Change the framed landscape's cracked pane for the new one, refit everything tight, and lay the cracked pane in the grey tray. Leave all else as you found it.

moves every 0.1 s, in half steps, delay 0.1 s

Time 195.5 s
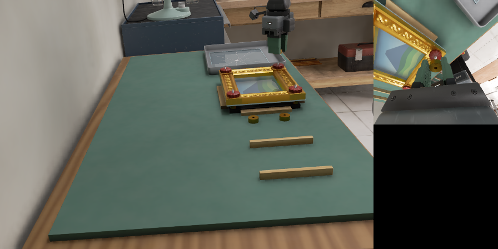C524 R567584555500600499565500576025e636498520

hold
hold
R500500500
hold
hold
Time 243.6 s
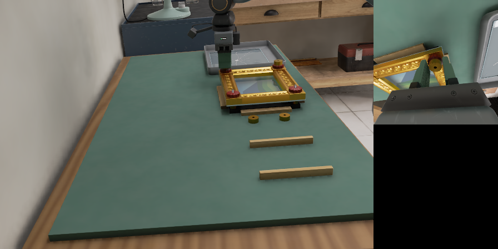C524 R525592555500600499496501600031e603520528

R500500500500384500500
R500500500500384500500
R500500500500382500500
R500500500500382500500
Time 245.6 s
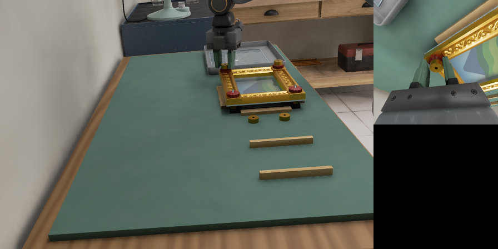C524 R525592555501600499598499481031e603521528

R500500500500384500500
R500502500500384500500
R500500500500380500500
R500500500500390500469
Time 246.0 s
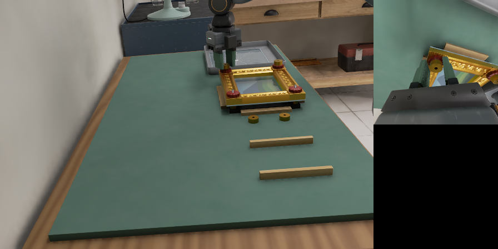C524 R525592555501600499576500565031e603521528

R501500499500434500500
R501500499500476500500
hold
hold
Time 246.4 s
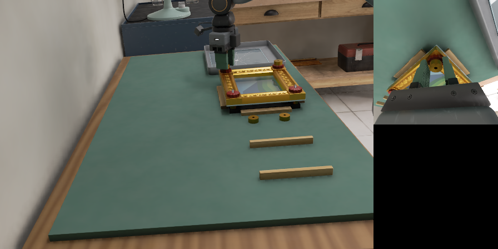C524 R526592555501600499553500585026e603521528

hold
R499500501499508501500
R499500501499550501500
R499500501500596500500
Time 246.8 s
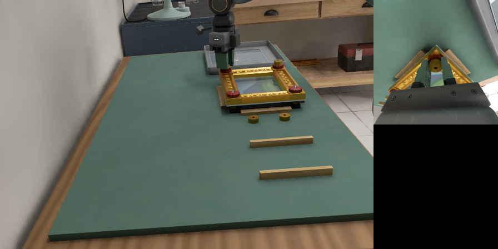C524 R526592555501600499566500575026e603521528

R499500501500616500500
R499500501500618500500
R500500500500618500500
R500500500500620500500
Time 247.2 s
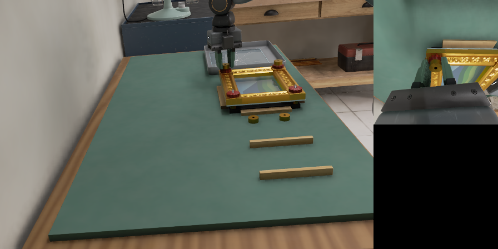C524 R526592555501600499600499497026e603521528

R500500500500620500500
R499500501500616500500
R499500501500618500500
R500500500500618500500
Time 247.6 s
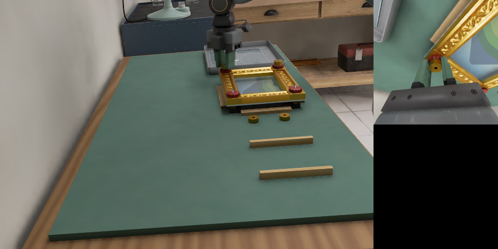C524 R525593555501600499550499414026e603521528

R500500500500618500500
R500500500500618500500
R500500500500618500500
R500498500500618500500
